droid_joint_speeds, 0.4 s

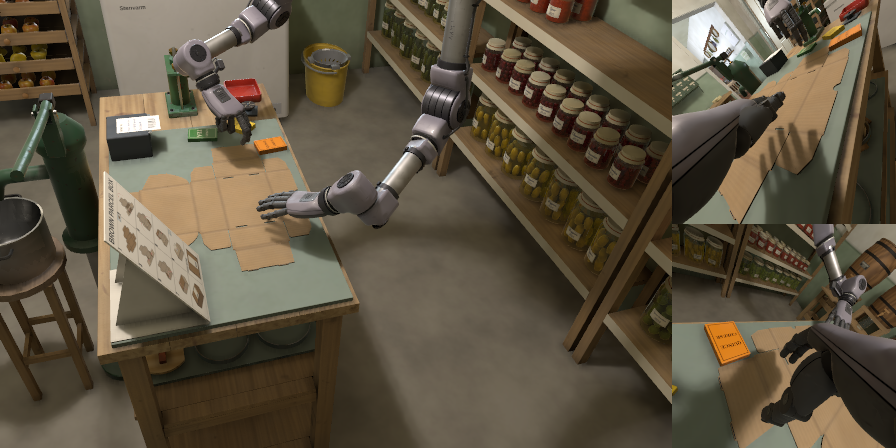R joints -8 26 88 -117 86 78, 305 -237 893, 0 1 -100, -12 99 1, 74, tips 15 2 125, 25 91 126, 5 91 125, -11 40 67, -27 37 60. L joints 2 7 65 -120 67 80, 398 111 830, 5 -18 -98, -26 95 -19, 29, tips 55 -104 74, 30 -143 97, 5 -153 102, -20 -144 97, -44 -119 89. Torso joints 620. Base. Camera 1133 809 1726, -59 -47 -66, -66 75 6

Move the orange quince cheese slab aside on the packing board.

[0.00, -0.01, 0.00, 0.00, 0.00, 0.00, 0.22, 0.000, 0.000, 0.000, 0.000, 0.000, 0.000, 0.000, 0.000, 0.000, 0.000, 0.000, 0.000, 0.000, 0.000, 0.000, 0.00, 0.00, 0.00, 0.00, 0.00, 0.00, 0.69, 0.000, 0.000, 0.000, 0.000, 0.000, 0.000, 0.000, 0.000, 0.000, 0.000, 0.000, 0.000, 0.000, 0.000, 0.000, 0.000, 0.036, 0.184, -0.604]
